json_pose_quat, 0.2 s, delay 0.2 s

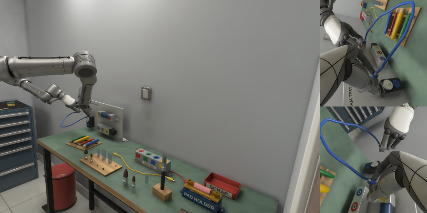R 670 -74 174, 46 -6 -89, 13 99 0, 1, tips 18 38 122, 19 63 124, 7 49 68, -11 46 60. L 668 81 175, 67 4 -75, -5 100 0, 2, tips 18 -37 122, 19 -62 124, 7 -49 67, -11 -47 60. Base. Camera -74 -1258 567, 78 58 -22, 61 -79 6
{"right": {"position": [0.670, -0.074, 0.174], "rotation": [0.236, 0.061, 0.970, -0.014], "gripper": 0.001, "thumb": [0.018, 0.038, 0.122], "index": [0.019, 0.063, 0.124], "middle": [0.007, 0.049, 0.068], "ring": [-0.011, 0.046, 0.060]}, "left": {"position": [0.668, 0.081, 0.175], "rotation": [0.356, -0.024, 0.934, 0.010], "gripper": 0.002, "thumb": [0.018, -0.037, 0.122], "index": [0.019, -0.062, 0.124], "middle": [0.007, -0.049, 0.067], "ring": [-0.011, -0.047, 0.060]}, "base": [0.000, 0.000, 0.000]}

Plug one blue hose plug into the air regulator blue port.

{"right": {"position": [0.692, -0.069, 0.109], "rotation": [0.232, 0.078, 0.969, -0.019], "gripper": 0.000, "thumb": [0.023, 0.065, 0.108], "index": [0.025, 0.036, 0.107]}, "left": {"position": [0.688, 0.076, 0.110], "gripper": 0.000, "thumb": [0.021, -0.065, 0.108], "index": [0.024, -0.038, 0.109], "middle": [0.007, -0.049, 0.068]}}
